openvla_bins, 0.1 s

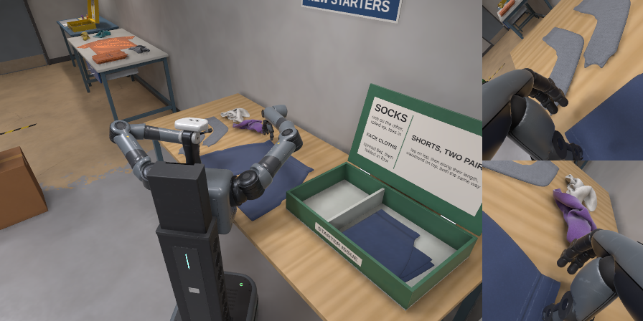R 164 -150 1998, 6 83 55, -38 -50 78, 57, tips 17 10 124, 27 83 125, 6 84 125, -16 84 121. L -256 -63 1905, 6 82 56, 39 50 -78, 57, tips 17 -10 124, 27 -83 125, 6 -84 125, -16 -84 121. Base. Camera 1076, -6 -83 -56

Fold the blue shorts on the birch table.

128 131 129 128 127 127 151 128 128 128 128 128 128 128 128 128 128 128 128 130 133 127 128 128 128 152 128 128 128 128 128 128 128 128 128 128 128 128 128 128 128
